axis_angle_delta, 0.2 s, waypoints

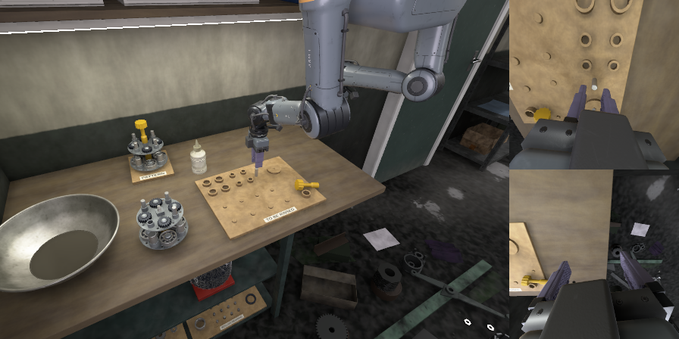R 274 -281 1001, 0 0 -100, 0 -100 0, 94. L 312 110 905, 0 0 -100, 94 -33 0, 30. Base. Camera -345 695 1519, 60 -53 -60, -63 -77 4

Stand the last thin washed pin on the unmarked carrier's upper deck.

right position: 0.0 0.0 0.0
left position: 0.1 0.1 -0.1; rotation: -0.96 0.00 -0.28 0.1
base: 0.0 0.0 0.0
